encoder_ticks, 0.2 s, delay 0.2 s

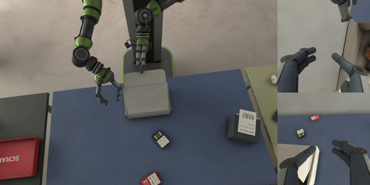R joints 10 -7 92 63 -71 31, 559 -167 180, 77 20 -61, 24 -97 -1, 39, tips 0 -28 145, 12 28 146, -12 28 146. L joints -59 -18 103 -49 -60 71, 439 -19 263, 100 -8 5, 5 0 -100, 39, tips 0 29 146, 12 -27 146, -12 -27 147. Torso joints 816. Base. Camera 868 18 1016, -37 -6 -92, 2 100 -8
2164,1966,3099,2764,1244,2405,39,0,-28,145,12,28,146,-12,28,146,1374,1844,3221,1488,1369,2854,39,0,29,146,12,-27,146,-12,-27,147,816,0,0,2048

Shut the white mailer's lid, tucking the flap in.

1987,2168,2916,2620,1236,2729,40,0,-29,145,12,28,146,-12,28,146,1374,1844,3221,1488,1370,2854,39,0,30,145,12,-27,146,-12,-27,146,816,0,0,2048
